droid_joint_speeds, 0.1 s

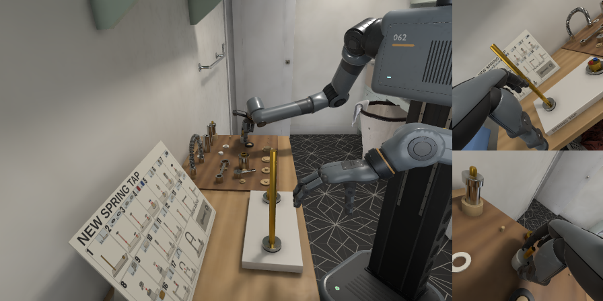R joints -23 29 21 92 -3 -81 110, 246 -682 39, 14 -10 -98, -56 -83 0, 16, tips 15 24 124, 25 68 125, 6 44 66, -13 40 59. L joints 20 44 -42 119 34 -48 15, 541 46 185, 19 -18 -97, -68 69 -26, 96, tips 17 13 122, 29 -106 123, 6 -107 125, -18 -107 121. Torso joints 777. Base. Camera 983 374 570, -46 -78 -42, -85 53 -6

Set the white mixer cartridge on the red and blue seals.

[-0.14, 0.15, -0.03, 0.33, 0.17, -0.15, -0.08, 0.99, 0.011, -0.009, 0.000, 0.000, 0.000, 0.000, 0.000, 0.001, -0.024, -0.001, 0.010, -0.015, -0.01, 0.00, 0.00, -0.01, -0.01, 0.02, -0.01, 0.00, 0.000, 0.000, 0.000, 0.000, 0.000, 0.000, 0.000, 0.000, 0.000, 0.000, 0.000, 0.000, 0.007, 0.000, 0.000, 0.00]
